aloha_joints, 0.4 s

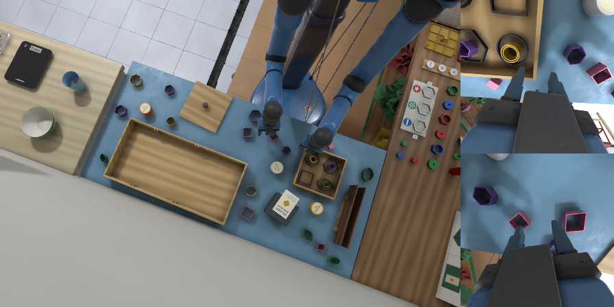R joints 5 -3 121 2 -108 -8, 434 -237 75, 17 2 -99, 7 -100 0, 55. L joints -32 23 87 0 -109 8, 499 -41 74, 2 0 -100, -40 -92 0, 48. Torso joints 731. Base. Camera 739 -398 1371, -15 -1 -99, -5 100 0
[-0.551, 0.402, 1.512, -0.005, -1.898, 0.135, 0.51, 0.079, -0.051, 2.104, 0.031, -1.886, -0.139, 0.59, 0.731, 0.000, 0.000, 0.000]

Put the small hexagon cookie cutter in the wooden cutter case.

[-0.663, 0.548, 1.220, 0.003, -1.766, 0.081, 0.51, 0.400, -0.079, 2.129, 0.058, -1.929, -0.401, 0.59, 0.731, 0.000, 0.000, 0.000]
